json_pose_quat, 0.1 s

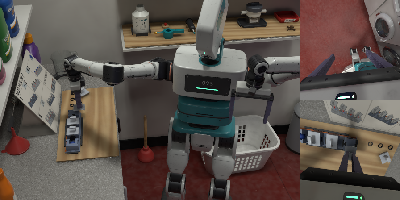R 135 -639 89, -1 1 -100, -94 -33 0, 13. L 326 181 281, 0 0 -100, 0 -100 0, 128. Base. Camera 1597 22 1312, -78 -15 -61, -19 98 -1
{"right": {"position": [0.135, -0.639, 0.089], "rotation": [0.001, -0.816, 0.578, 0.006], "gripper": 0.013}, "left": {"position": [0.326, 0.181, 0.281], "rotation": [0.001, 1.000, 0.001, 0.000], "gripper": 0.128}, "base": [0.000, 0.000, 0.000]}

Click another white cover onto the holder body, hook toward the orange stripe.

{"right": {"position": [0.151, -0.663, 0.085], "rotation": [-0.001, -0.812, 0.584, 0.001], "gripper": 0.000}, "left": {"position": [0.325, 0.181, 0.282]}}
